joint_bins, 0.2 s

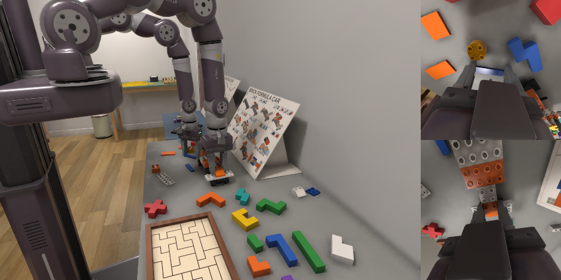R joints -5 58 30 87 0 4 -78, 409 -158 56, 0 0 -100, 99 -11 0, 30. L joints -16 67 31 77 1 6 49, 405 91 12, 0 0 -100, 56 -83 0, 63. Torso joints 850. Base. Camera 91 -806 447, 38 85 -37, 91 -42 -3

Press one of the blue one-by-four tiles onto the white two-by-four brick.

128 124 127 131 127 129 130 0 128 127 128 129 128 128 128 143 128 128 128 128
